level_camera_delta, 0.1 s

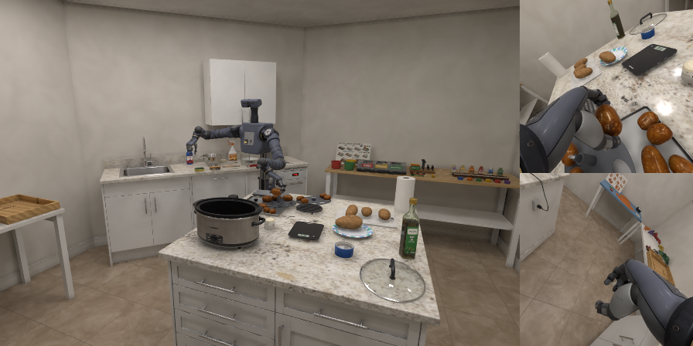R -586 427 2632, 0 100 1, -50 0 -87, 22, tips 15 21 124, 15 73 126, 7 43 74, -10 40 66, -21 39 59. L 111 575 1959, 3 98 -22, -90 12 42, 65, tips 15 -7 125, 25 -85 126, 6 -89 125, -10 -43 56, -22 -41 51. Base. Camera 715, 0 22 97, 100 0 0

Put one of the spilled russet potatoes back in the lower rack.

R500500500500500500501t500500500i500500500m500500500r500500500l500500499 L518486533513481500485t500483499i499507500m500511499r500499499l500500500 B500500500
